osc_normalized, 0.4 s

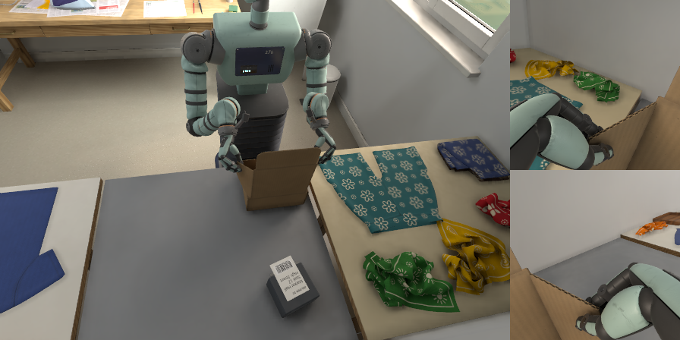R 526 -136 991, 60 52 -61, 61 -79 -7, 0, tips 14 30 105, 20 40 105, 5 40 105. L 526 142 991, 60 -51 -61, -61 -79 6, 0, tips 14 -31 104, 19 -41 105, 3 -41 105. Base. Camera 1049 -219 1704, -58 15 -80, 17 98 6

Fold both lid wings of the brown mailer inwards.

[-0.039, 0.083, 0.000, 0.097, 0.039, -0.296, 1.00, 0.007, 0.006, -0.006, 0.000, 0.000, 0.000, 0.000, 0.000, 0.000, -0.045, -0.088, -0.006, -0.093, 0.045, 0.297, 1.00, 0.000, 0.000, 0.000, 0.000, 0.000, 0.000, 0.000, 0.000, 0.000, 0.000, 0.000, 0.000]
